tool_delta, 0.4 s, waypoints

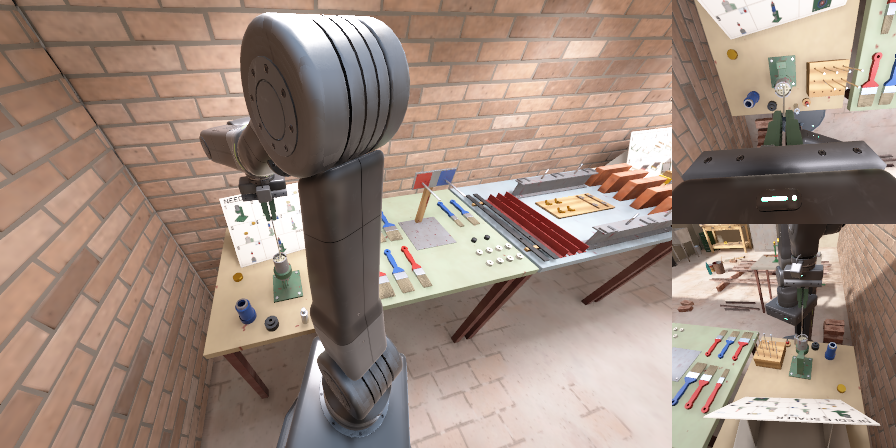R -185 402 494, 0 100 0, 97 0 25, 5. Base. Camera 768, 0 66 75, 100 0 0

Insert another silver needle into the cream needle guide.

R500500600500500500495 B500500500
